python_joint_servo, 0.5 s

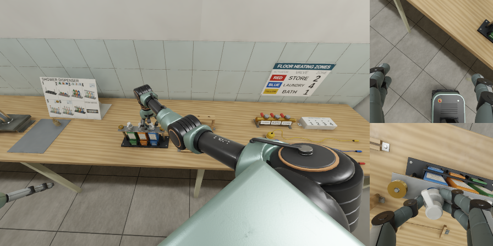R joints 57 -4 35 -2 -92 -68, 674 -200 979, 0 0 -100, 33 94 0, 22, tips 0 -18 145, 12 20 146, -12 21 146. L joints 17 29 126 35 -112 110, 501 302 1124, 42 -6 -91, -2 -100 5, 126, tips 0 75 145, 12 -74 147, -12 -74 147. Torso joints 833. Base. Head -35 47. Camera 120 -45 1594, 55 -39 -73, -58 -82 0
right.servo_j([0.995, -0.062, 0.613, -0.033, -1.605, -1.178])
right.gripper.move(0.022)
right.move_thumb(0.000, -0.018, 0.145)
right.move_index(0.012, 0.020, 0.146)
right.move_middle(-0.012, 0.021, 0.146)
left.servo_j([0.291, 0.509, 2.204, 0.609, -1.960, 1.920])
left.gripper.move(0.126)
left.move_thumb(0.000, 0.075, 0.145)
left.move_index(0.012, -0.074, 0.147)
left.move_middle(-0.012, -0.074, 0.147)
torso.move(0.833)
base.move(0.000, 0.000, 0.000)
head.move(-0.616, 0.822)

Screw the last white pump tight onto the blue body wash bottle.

right.servo_j([0.997, -0.064, 0.607, -0.034, -1.603, -0.044])
right.gripper.move(0.007)
right.move_thumb(0.000, 0.002, 0.136)
right.move_index(0.012, 0.005, 0.141)
right.move_middle(-0.012, 0.004, 0.141)
left.servo_j([0.292, 0.506, 2.203, 0.607, -1.961, 1.918])
